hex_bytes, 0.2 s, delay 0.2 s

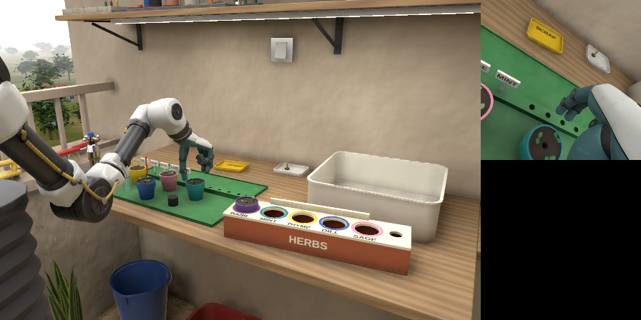R -137 390 1069, 1 100 0, 64 0 77, 69, tips 15 5 124, 24 89 125, 7 89 125, -10 40 66, -22 39 59. Base. Camera 479, 0 31 95, 100 1 0

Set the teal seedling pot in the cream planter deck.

80580780780080080047C800800800800800800800800800800800800800800800800800800
